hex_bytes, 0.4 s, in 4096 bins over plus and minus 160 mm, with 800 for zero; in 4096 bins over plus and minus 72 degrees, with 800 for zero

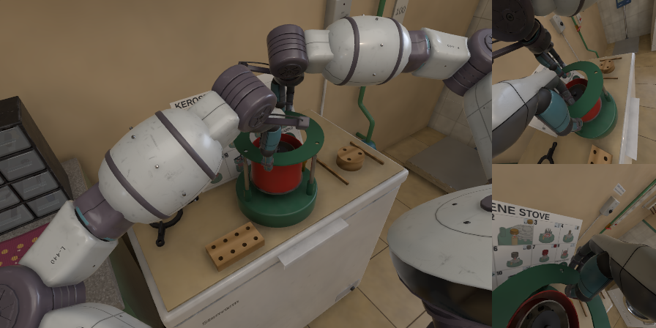R 83 461 741, 1 100 2, 25 -2 97, 38, tips 21 25 153, 34 83 155, 9 83 154. L 34 460 545, 1 100 2, -25 2 -97, 21, tips 22 -31 153, 22 -90 154, 8 -56 78. Camera 720, -4 66 75, 100 5 0

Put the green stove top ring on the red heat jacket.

8147EF8147FE7FE808CF28008008008008008008008008007ED817813806801805F2F800800800800800800800800800
